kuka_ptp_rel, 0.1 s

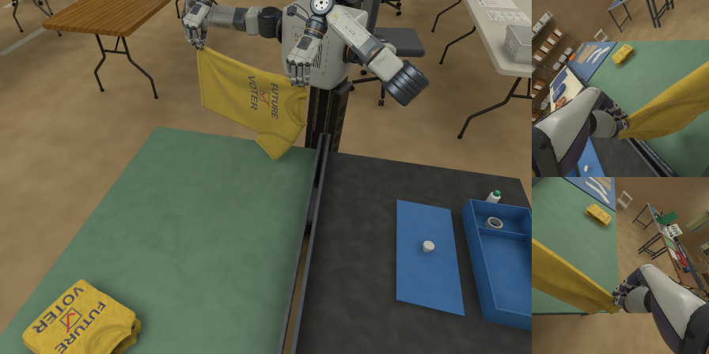R joints 83 73 -35 131 88 -107 53, 395 -305 1207, 0 0 -100, 100 -2 0, 0, tips 15 42 125, 22 53 126, 4 52 127, -12 47 122, -28 49 110. L joints 102 39 -59 129 84 -113 83, 406 117 1208, 0 0 -100, -100 3 0, 0, tips 17 -39 126, 21 -53 126, 3 -50 126, -12 -47 122, -28 -49 110. Torso joints 703. Camera 1248 616 1769, -56 -42 -71, -59 81 0

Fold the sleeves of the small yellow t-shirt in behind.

R: PTP_REL {A1 -0.84, A2 0.37, A3 -0.24, A4 0.28, A5 -0.58, A6 0.89, A7 -0.09}
L: PTP_REL {A1 -0.26, A2 0.40, A3 -0.87, A4 0.32, A5 -0.64, A6 0.83, A7 -0.03}
